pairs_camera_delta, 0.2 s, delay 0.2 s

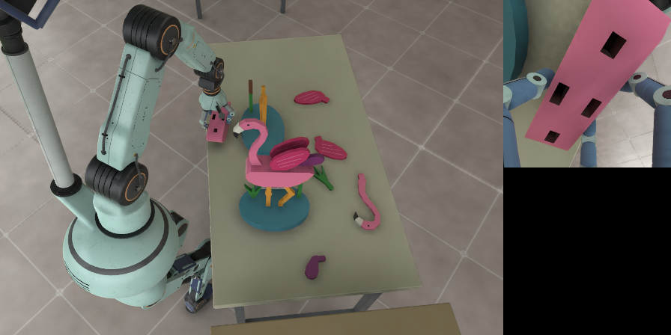R -131 -175 1466, 0 55 84, -99 -11 8, 66, tips 0 -46 147, 32 21 146, -32 21 146. Base. Camera 1201, -1 -54 -84

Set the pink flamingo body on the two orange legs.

position x=+0 y=-5 z=-8 grip=-18 thumb thumb_x=+0 thumb_y=+15 thumb_z=-2 index index_x=-8 index_y=-11 index_z=-3 middle middle_x=+8 middle_y=-11 middle_z=-2
